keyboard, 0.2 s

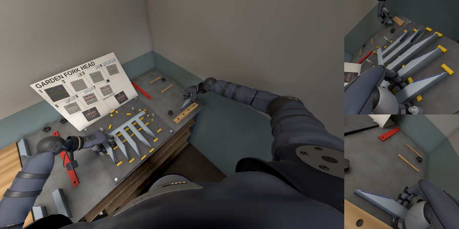R 117 606 532, 0 100 0, -70 0 72, 20, tips 15 27 124, 24 62 125, 6 63 125, -10 40 64, -21 39 58. L -340 595 198, 1 100 1, -73 1 -69, 28, tips 15 -24 124, 24 -68 125, 6 -66 125, -10 -42 56, -22 -42 51. Base. Head -14 56. Camera 1478, 0 83 56, 100 0 0

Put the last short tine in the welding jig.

R> a1 r5 x15 thumb 0 3 -1 index 0 -2 -1 middle 0 -2 -1 ring 0 0 -2 little 1 0 -1 L> a1 r4 z3 middle 0 -1 0
